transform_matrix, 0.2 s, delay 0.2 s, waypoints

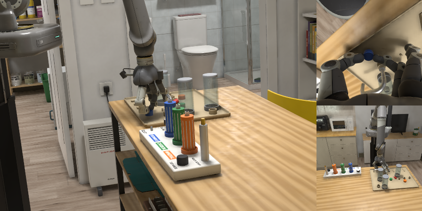R 451 191 34, 0 2 -100, 18 98 2, 22, tips 0 -26 158, 30 104 172, 0 20 160, -30 104 172. Base. Camera 951 -1618 534, -24 94 -25, 97 23 -7
matrix: -0.983 0.182 0.001 0.451 0.182 0.983 0.016 0.191 0.002 0.016 -1.000 0.034; gripper: 0.022; thumb: 0.000 -0.026 0.158; index: 0.030 0.104 0.172; middle: 0.000 0.020 0.160; ring: -0.030 0.104 0.172
base: 0.000 0.000 0.000

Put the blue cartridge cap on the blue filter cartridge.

matrix: -0.983 0.182 0.001 0.471 0.182 0.983 0.016 0.155 0.002 0.016 -1.000 0.117; gripper: 0.007; thumb: 0.000 -0.022 0.157; index: 0.030 0.100 0.173; middle: 0.000 0.015 0.158; ring: -0.030 0.100 0.173
